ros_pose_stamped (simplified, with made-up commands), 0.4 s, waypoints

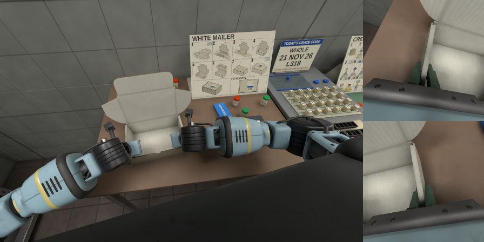R 477 -114 828, 55 -2 -83, -3 -100 1, 9. L 481 104 832, 55 -3 -83, -2 -100 2, 15. Base. Head -15 52. Camera 153 -19 1368, 60 -16 -79, -26 -97 0
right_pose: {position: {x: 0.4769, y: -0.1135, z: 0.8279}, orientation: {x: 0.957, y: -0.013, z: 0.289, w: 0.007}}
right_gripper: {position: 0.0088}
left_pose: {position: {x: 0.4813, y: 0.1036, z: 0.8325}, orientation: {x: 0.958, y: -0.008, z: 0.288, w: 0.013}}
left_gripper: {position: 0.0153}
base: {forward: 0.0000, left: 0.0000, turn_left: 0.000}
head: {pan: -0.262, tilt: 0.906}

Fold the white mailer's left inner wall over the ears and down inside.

right_pose: {position: {x: 0.4763, y: -0.1132, z: 0.8241}, orientation: {x: 0.958, y: -0.013, z: 0.288, w: 0.007}}
right_gripper: {position: 0.0000}
left_pose: {position: {x: 0.4796, y: 0.1045, z: 0.8281}, orientation: {x: 0.959, y: -0.009, z: 0.283, w: 0.009}}
left_gripper: {position: 0.0048}
